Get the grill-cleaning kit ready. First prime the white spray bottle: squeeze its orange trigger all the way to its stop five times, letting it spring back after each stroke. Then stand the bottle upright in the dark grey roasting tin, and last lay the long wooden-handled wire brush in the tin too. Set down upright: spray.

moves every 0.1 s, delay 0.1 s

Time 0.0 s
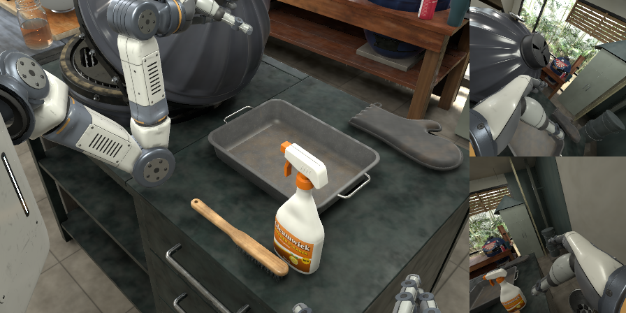C540 R531607319513543589594467502096t515488623i521606624m504606625r487607622l472604602e449631255 L501587455590538522522505403096t515512623i521394624m504394625r487393622l472396602e460639412

hold
Rt500499499i500502499
Rt500492497i500509496m500505498r500503499
Rt498485492i500516491m500512493r500509495l499505497
Rt500481487i500521485m500520486r500515490l499511492
Rt500484488i500514489m500514489r500516488l498517485
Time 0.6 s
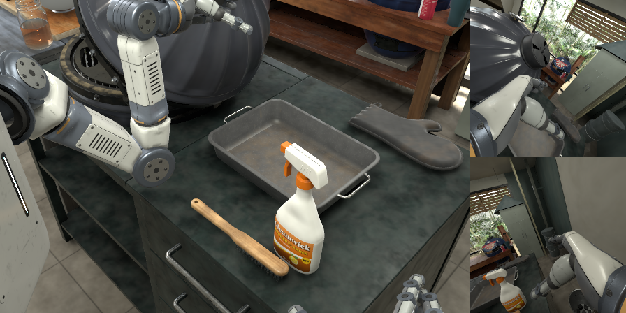C540 R531607319513543589594467502096t515480620i521612622m504612623r487610620l472606601e449631255 L501587455590538522522505403096t515512623i521394624m504394625r487393622l472396602e460639412

Rt501490491i500510490m500510491l499513488
Rm500506495r500508493
Rr500506495l499504495
Rt500501501i500499501m500500501r500502499l500501498 Lt500499500i500501500m500501500r500501500l500501500
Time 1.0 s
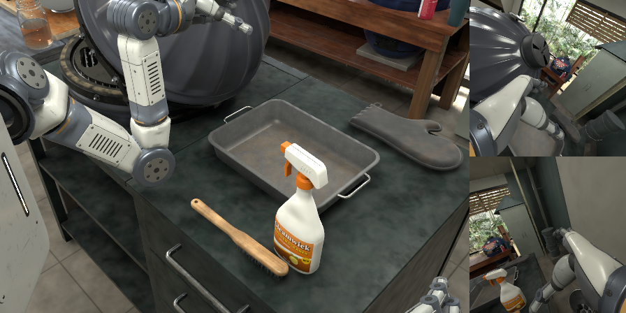C540 R531607319513543589594467502096t515464607i521629608m504628609r487627608l470622587e449631255 L501587455590538522522505403096t515512623i521394624m504394625r487393622l472396602e460639412

R500502506501500500500t500509508i500486511m500488510r500489509l502490510 L504502498501502501500t500489501i500512501m500512500r500512500l500509505
R500504515503500500500t500513510l502495506 L509504495502504503500t500488501i500514501r500512500l500508504
R501508526505500501500t500512508i500492505m500489508r500489508l501495505 L516507491503507506500t500486501i500513500m500512500r500512500
R501511536507500501500i500497501m500497502l500498502 L521510488504510508500i500501500m500507500r500507500l501508503
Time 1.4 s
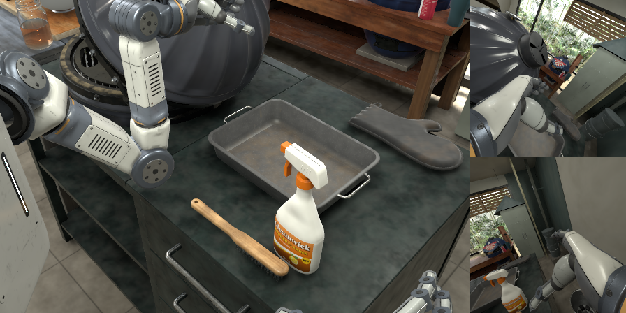C540 R531608322513542590594466502096t515471614i521619617m504621617r487621613l472615594e449632257 L503588454590539520519507402083t515503624i521406625m504404625r487403622l472402606e459639412

R501513542508500500500t500502501i500494503m500498500 L523512484504513509500t500489501i500505501m500503500r500507500l500505502
R501513545508500500500t500494497i500498502m500499501 L521512481504513510500t500496500i500505500m500505500r500505500l500504501
R501514546509500501500t500498499e502520537 L518512478505513510500i500504500m500505500r500504500
R501514547509500501500t500503501i500501500m500501500 L516513476505514510500i500502499
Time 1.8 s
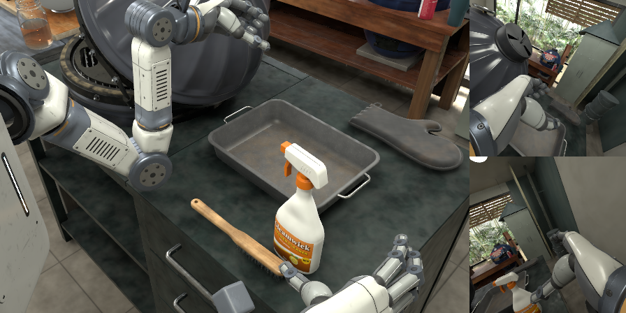C540 R532612340513531594594467498096t515476617i521614619m504616619r487616616l472613596e451639267 L512593447586550507500514401064t515491625i521413626m504410625r488412622l473412610e458640411

R501515547509500501500t500513505i500493503m500496501 L513513474505514510500t500487499i500506500m500503500
R501514547509500501500t500501500i500500499m500499500 L510513472505514510500t500499500i500501500m500501500e497501502
R501513544508500501500t500498499i500502499e502506528 L507513471505514510500t500503500i500499500
R501512541507500500500e506501518 L506512472505514510500
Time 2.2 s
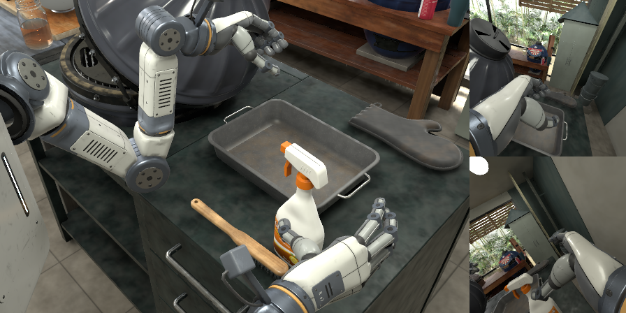C540 R532618361512518598595469494096t515483619i521611621m504614620r487616616l472613596e451646284 L518600435577563495477520405054t515485625i521418625m504415625r488414622l473412609e457641411

R501511533506501500500t501499500e506500514 L506512471505514510500
R501508524505501501500t500499500e503500513 L506513472505513510500
R500504514t500499500e501500510 L507513473505513510500
R500501505t499500500e500501505 L510512474505514510500
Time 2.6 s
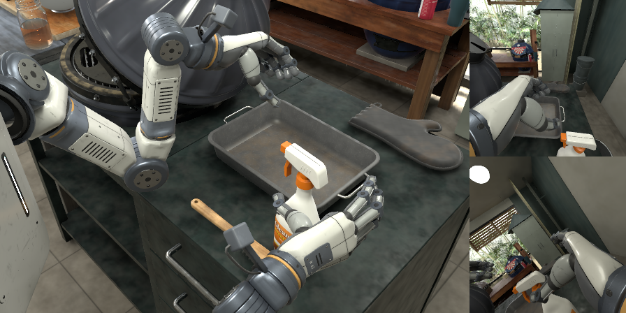C540 R532622376512509599595471491096t515479618i521615619m504615620r487616616l472613596e453646291 L520606422565575486455522413061t515491625i521415625m504415625r488414622l473412609e458640411

R501501500500500500500e500501501 L513512474505514510500
Rt500501500 L514513475505513510500
L514512476505513509500
L513511478504512509500
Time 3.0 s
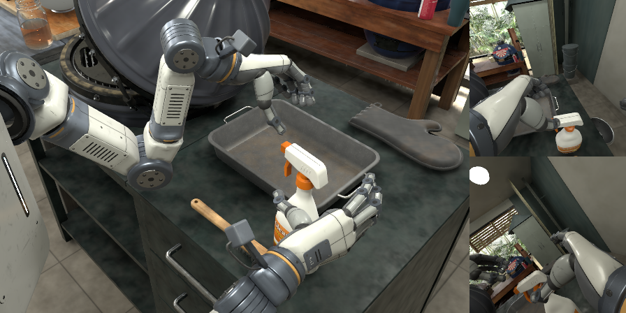C540 R532622377512508599595471490096t515479618i521615619m504615620r487616616l472613596e453646292 L525612410548585481435520426062t515491625i521415625m504415625r488414622l473412609e461639410

L511509482503510507500
L508507486502507505500
L504504493501504503500
hold
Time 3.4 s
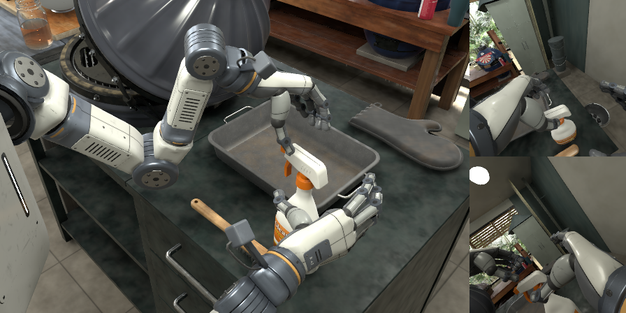C540 R532622377512508599595471490096t515479618i521615619m504615620r487616616l472613596e453646292 L529616402536591479423516438062t515491625i521415625m504415625r488414622l473412609e464637409

L500500500
hold
Li500501500m500501500r500501500l500501500
L502507500t500496500i500505500m500505500r500505500l500505500
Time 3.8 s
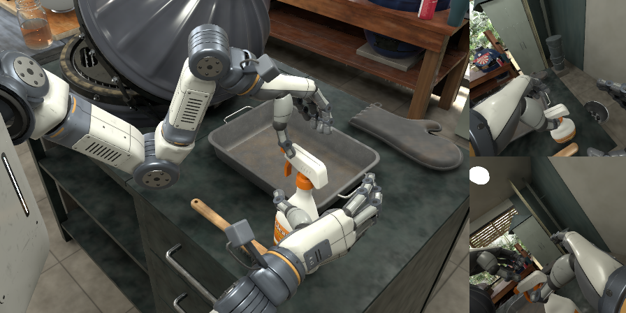C540 R532622377512508599595471490096t515479618i521615619m504615620r487616616l472613596e453646292 L529617401534592479422515439062t515491625i521415625m504415625r488414622l473412609e464636409

L505517501
L505524501t500496500i500505500m500505500r500505500l500504500
L505526500t500496500i500505500m500505500r500505500l500504500
L504522499i500505500m500505500r500505500l500504500
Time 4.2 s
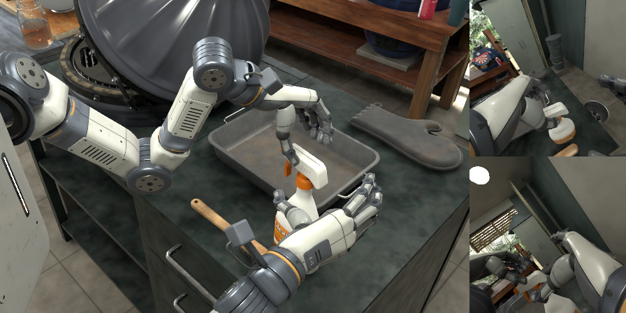C540 R532622377512508599595471490096t515479618i521615619m504615620r487616616l472613596e453646292 L531623402534592479422515439053t515488625i521420625m504420625r488419622l473418609e460640408

L503518498t500496500i500505500m500505500r500505500l500504500
L502512498t500496500i500505500m500505500r500505500l500504500
Lt500496500i500505500m500505500r500505500l500504500
L500500500t500495500i500505500m500505500r500505500l500504500
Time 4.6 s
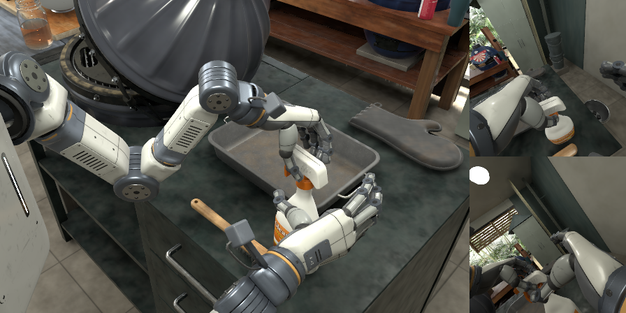C540 R532622377512508599595471490096t515479618i521615619m504615620r487616616l472613596e453646292 L532631401534592479422515439042t515483625i521427625m504427625r488426622l473423609e455644407

Lt500495500i500505500m500505500r500505500l500504500
Lt500494500i500505500m500505500r500505500l500504500
Lt500494500i500505500m500505500r500505500l500504500
Lt500494500i500505500m500505500r500505500l500505500
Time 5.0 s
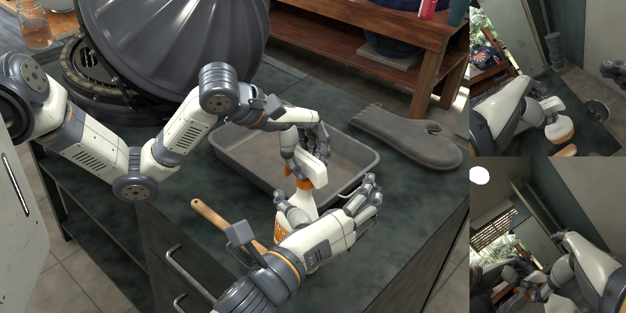C540 R532622377512508599595471490096t515479618i521615619m504615620r487616616l472613596e453646292 L532631401534592479422515439029t515477625i521433625m504433625r488432622l473428609e455644407

Lt500499500i500505500m500505500r500505500l500505500
Li500505500m500505500r500505500l500505500
Li500500499m500505500r500505500l500505500
Li500499500m500506500r500505500l500505500
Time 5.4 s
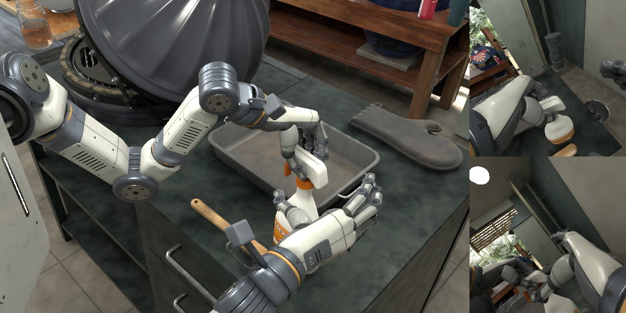C540 R532622377512508599595471490096t515479618i521615619m504615620r487616616l472613596e453646292 L532631401534592479422515439022t515476625i521438626m504440626r488439622l472434609e455644407

Lt500496499i500501500m500501500r500506500l500507500
Lt501482496i500508498m500503498l500506500
Lt502469490i499515495m500506496r500502500
Lt503463485i499517493m500509495r501506498
